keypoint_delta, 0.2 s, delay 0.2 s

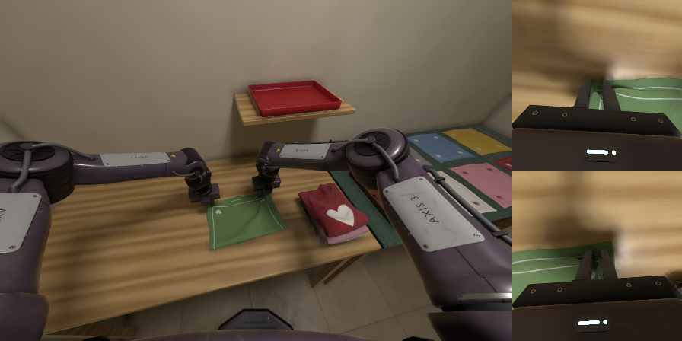R 38 624 474, -4 98 19, 98 0 21, 15. L -201 625 419, -4 98 19, 98 0 21, 19. Base. Head 0 45. Camera 646, 0 71 70, 100 0 0

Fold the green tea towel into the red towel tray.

R500499501475501494524501505 L500500500522500505480500496 B500500500
